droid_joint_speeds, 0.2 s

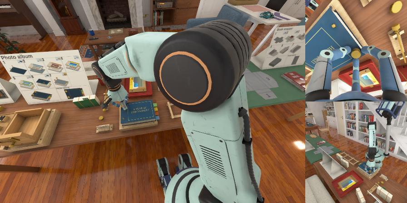R joints -38 23 92 -8 58 17, 400 309 921, 0 -1 -100, 91 41 -1, 32, tips 0 -24 146, 20 12 147, -21 12 147. Torso joints 183. Base. Head -10 55. Camera 49 197 1421, 57 -10 -82, -17 -98 0

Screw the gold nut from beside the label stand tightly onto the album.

[0.01, 0.02, -0.03, 0.02, 0.04, -2.19, 0.78, 0.000, 0.000, 0.000, 0.000, 0.000, 0.000, 0.000, 0.000, 0.000, 0.000, 0.000, 0.000, 0.00, 0.00, 0.00]
